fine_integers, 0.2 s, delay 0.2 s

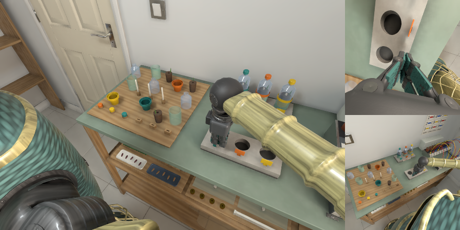R 540 -297 80, 12 1 -99, -98 -14 -12, 2. Camera 120 -429 627, 56 45 -70, 59 -81 -5
54044,-29656,7952,-23029,20068,-1248,172

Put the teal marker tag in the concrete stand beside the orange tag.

54634,-29576,6727,-23642,20586,-257,0
